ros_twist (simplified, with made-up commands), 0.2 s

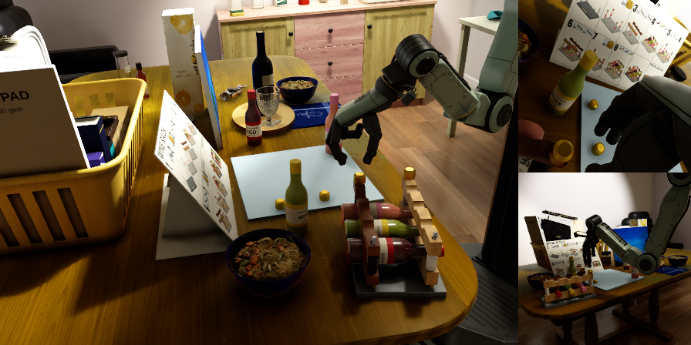R 601 -32 166, -2 2 -100, 71 -70 -3, 37, tips 20 28 149, 31 84 150, 8 84 150, -14 48 79. Base. Camera 1233 747 666, -39 -79 -47, -88 47 -6

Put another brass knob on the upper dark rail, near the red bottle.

twist: {linear: {x: 0.134, y: -0.161, z: -0.083}, angular: {x: -0.03, y: 0.01, z: 0.16}}
gripper: {position: 0.037}
thumb: {thumb_x: 0.000, thumb_y: 0.000, thumb_z: 0.000}
index: {index_x: 0.000, index_y: 0.000, index_z: 0.000}
middle: {middle_x: 0.000, middle_y: 0.000, middle_z: 0.000}
ring: {ring_x: 0.000, ring_y: 0.000, ring_z: 0.000}
cmd_vel: {linear: {x: 0.000, y: 0.000}, angular: {z: 0.00}}
